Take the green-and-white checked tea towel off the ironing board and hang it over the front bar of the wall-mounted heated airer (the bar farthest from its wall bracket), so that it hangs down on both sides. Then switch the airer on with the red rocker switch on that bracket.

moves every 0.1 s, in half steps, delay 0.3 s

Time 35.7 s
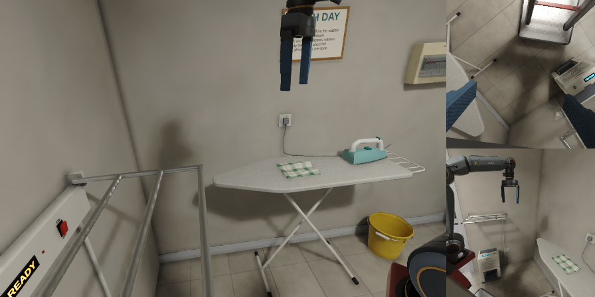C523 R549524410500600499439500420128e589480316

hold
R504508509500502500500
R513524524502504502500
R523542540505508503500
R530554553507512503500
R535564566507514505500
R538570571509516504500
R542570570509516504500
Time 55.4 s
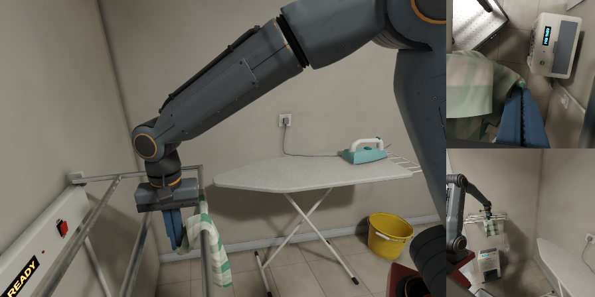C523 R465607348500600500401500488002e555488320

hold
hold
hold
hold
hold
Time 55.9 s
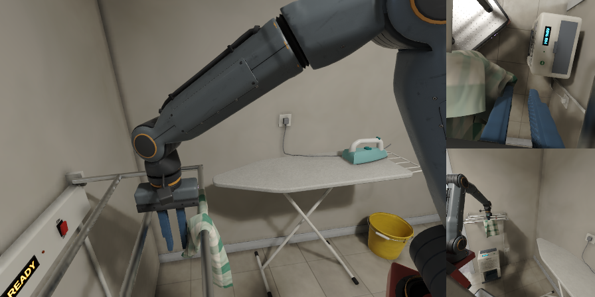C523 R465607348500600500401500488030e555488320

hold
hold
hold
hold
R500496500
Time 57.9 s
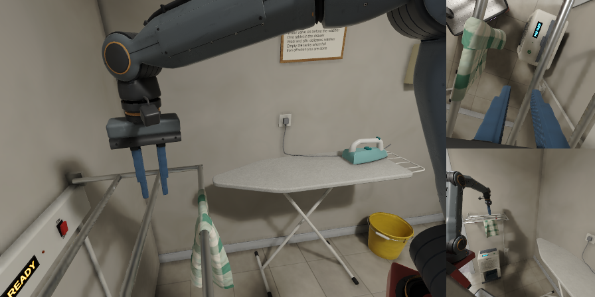C523 R454569352492600505408494461030e560486318

R453498519508464510500
R454496516508464510500
R454500516507464511500
R453498517507466511500
R454498516508466510500
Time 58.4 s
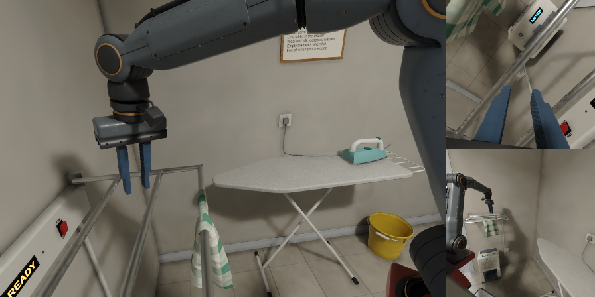C523 R442569357480598507428491432030e556487320

R453500517508464510500
R454498516508464510500
R454498516508466510500
R454498514508466510500
R454498516507464511500
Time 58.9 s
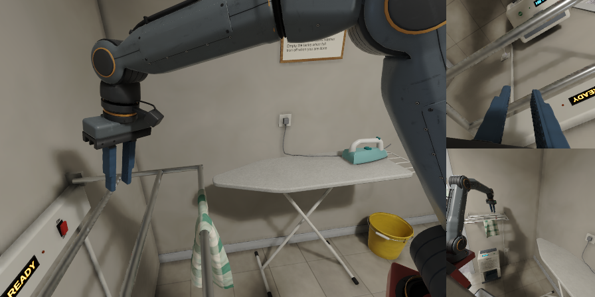C523 R429569362469595505456491411030e550490323

R454498514507464511500
R454498514509466512500
R454498514508466510500
R462498513506470509500
R470498511506476507500
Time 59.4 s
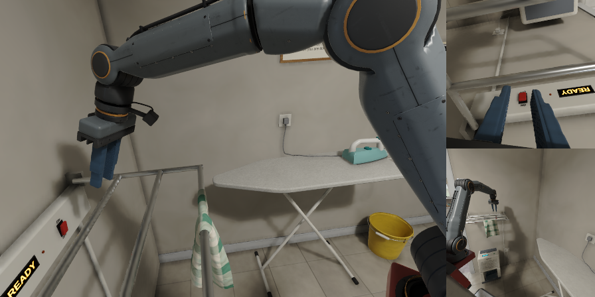C523 R416568366459591500488495401030e543494328

R479498507503482505500
R486500503501490504500
R494500501501496504500
hold
hold
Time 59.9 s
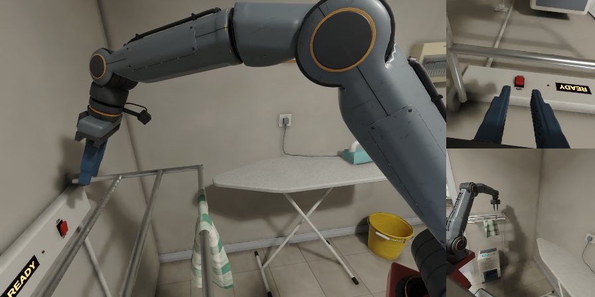C523 R408568369454589494512499401030e538499332

hold
R494516499500500498494
R484536500500500498483
R473558498
R467568497502500500470
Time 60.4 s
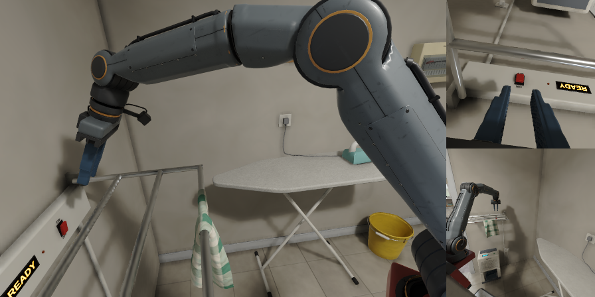C523 R407569368453588494513500401030e537499332

R462576496
R462576496
R466564495
R468556495
R469550497
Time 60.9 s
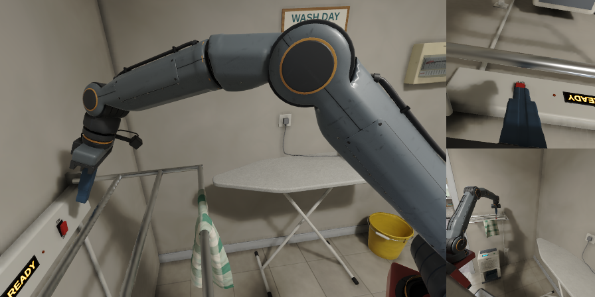C523 R398588368454589494513500401000e528506334

R469548499
R475536497
R483524498
R494510499
R498506500
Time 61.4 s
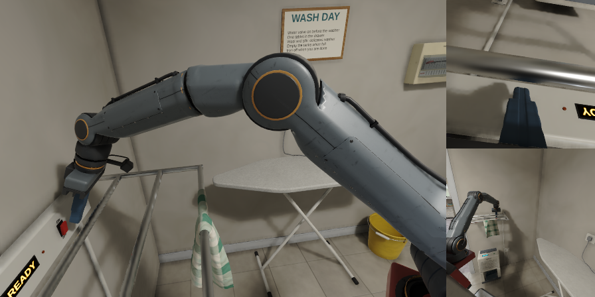C523 R390601367454589494513500401000e519514335

R500500500
hold
hold
R496498499498502502500
R491498498
R489498498
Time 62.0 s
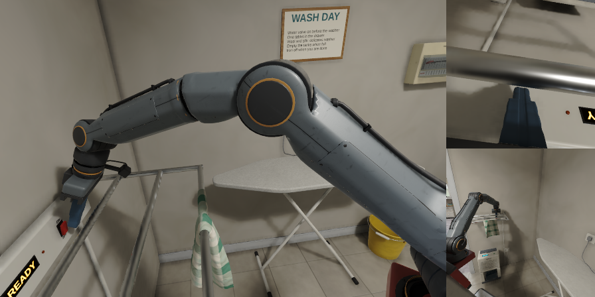C523 R389603366454589494513500401000e518515335

R489500498
R491500498
R494500499
R491500498
R491502498
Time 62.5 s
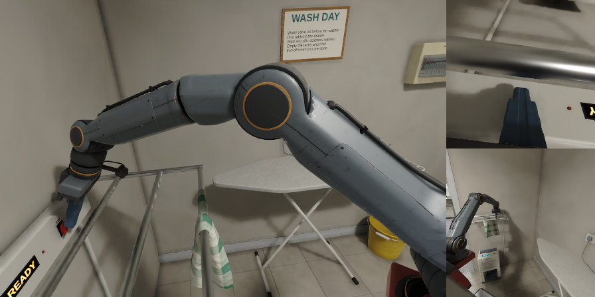C523 R386602366453588494512500401000e517517336

R491500498
R489500498
R498500500500500500500
R498500500500500502500
hold
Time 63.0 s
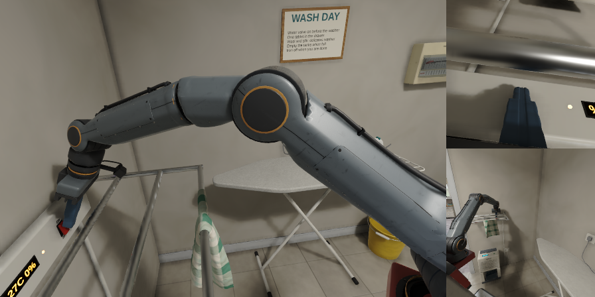C523 R386602366454589494512500401000e516518336

hold
hold
R498500498
hold
R508498500
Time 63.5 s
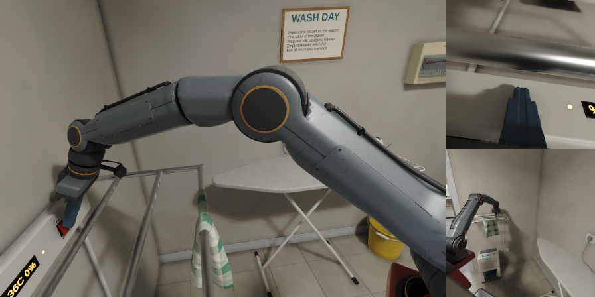C523 R386602366454588494512500401000e516518336

R523494501
R534480505
R536464504
R540448505
R546434506500500500530
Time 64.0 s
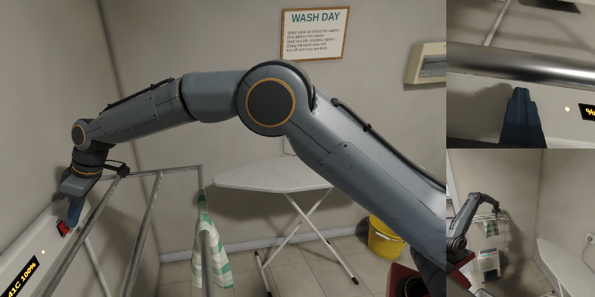C523 R390600366453588494512500401000e520514335

R553422507
R555416506500500500540
R555416506500500498540
R555420508500500498540
R553428507500500498540
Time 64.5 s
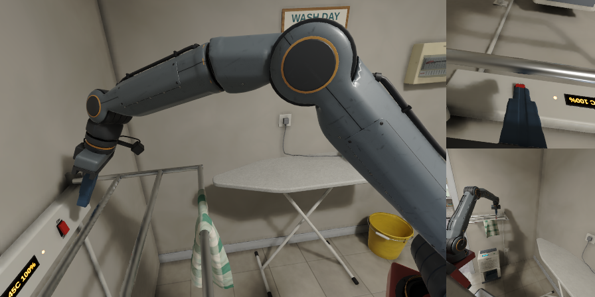C523 R402582368452588494512500401014e533502333

R548436506500500500540
R538452504500500500540
R530464504500500498533
R517480502
hold
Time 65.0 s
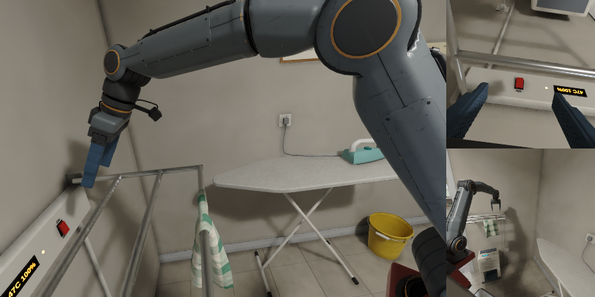C523 R416563370452588494512500401114e546493330

hold
hold
hold
hold
hold
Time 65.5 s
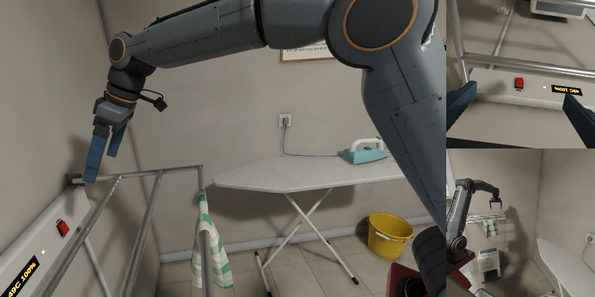C523 R418561370453588494512500401127e547493329

hold
hold
hold
hold
hold
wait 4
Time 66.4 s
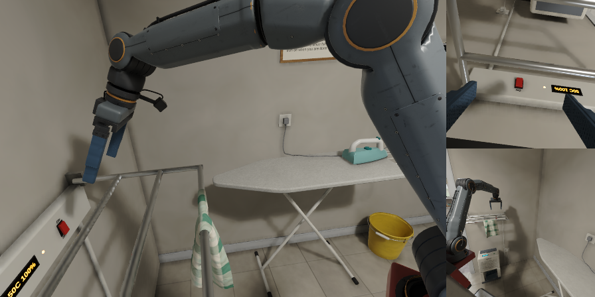C523 R418561370453588494512500401127e547493329

hold
hold
hold
hold
hold
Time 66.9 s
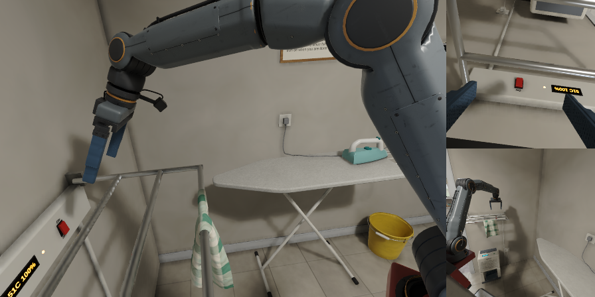C523 R418561370453588494512500401127e547493329

done
